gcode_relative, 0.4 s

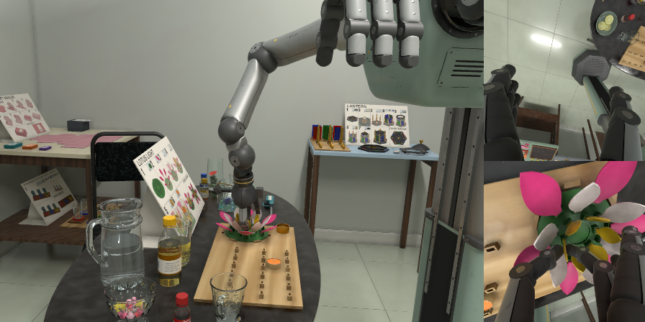R 348 -377 57, -12 -22 -97, -31 -92 25, 0, tips 0 -10 145, 23 84 143, 0 8 147, -23 77 145. L 376 414 550, 0 0 -100, 0 -100 0, 126, tips 0 76 145, 23 -74 147, 0 -74 147, -23 -74 147. Base. Camera 537 823 530, -14 -97 -22, -99 13 3

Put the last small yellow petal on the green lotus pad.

T1 G91 G1 X0.0 Y0.0 Z0.0 A0.0 B0.0 C0.0 S16.0
T1 M100 (thumb) 0.0 -9.0 0.1
T1 M100 (index) 0.0 7.2 -4.4
T1 M100 (middle) 0.0 9.7 -0.7
T1 M100 (ring) 0.0 13.5 -7.7
